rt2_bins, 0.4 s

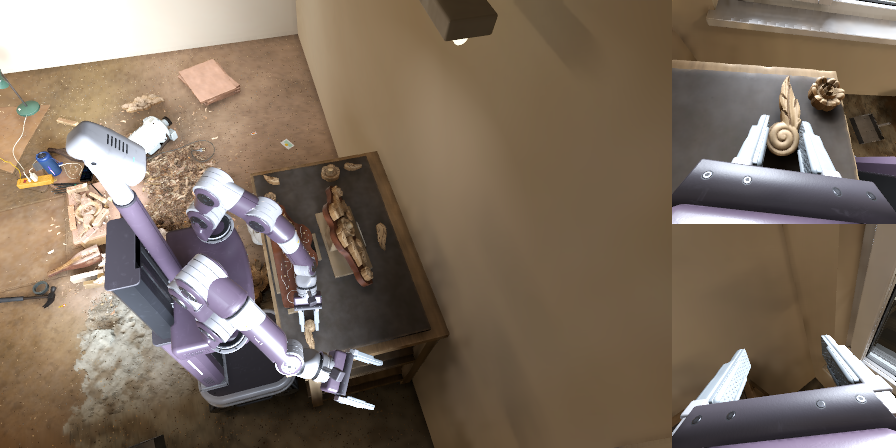R 413 -466 1196, 82 -39 -41, -47 -87 -11, 94. L 309 -161 838, -11 -69 -72, -99 16 -1, 39. Base. Camera 252 -675 2302, 15 52 -84, 97 -25 1

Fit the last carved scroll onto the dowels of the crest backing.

0 128 128 128 128 128 128 0 128 129 139 128 128 128 176 128 128 128
